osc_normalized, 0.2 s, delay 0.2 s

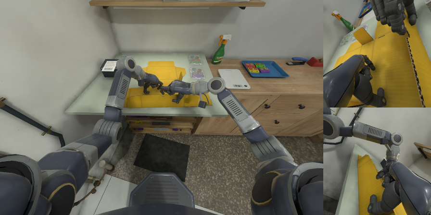R 508 -22 57, 13 49 -86, 24 83 50, 32, tips 17 15 108, 15 81 110, 6 44 75, -10 40 66, -21 39 60. L 609 64 2, 1 -1 -100, -48 88 -1, 33, tips 17 -14 109, 15 -81 110, 6 -43 74, -10 -40 66, -21 -39 60. Base. Camera 105 1 507, 60 1 -80, 2 -100 0

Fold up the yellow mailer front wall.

[-0.114, -0.006, 0.065, 0.002, 0.005, -0.086, 0.31, -0.008, -0.004, 0.000, 0.000, 0.000, 0.000, 0.000, 0.000, 0.000, 0.000, 0.000, 0.000, 0.000, 0.000, 0.000, 0.000, 0.000, 0.000, 0.000, 0.000, 0.000, 0.29, -0.003, 0.008, 0.000, 0.000, 0.000, 0.000, 0.000, 0.000, 0.000, 0.000, 0.000, 0.000, 0.000, 0.000, 0.000, 0.000, 0.000, 0.000]
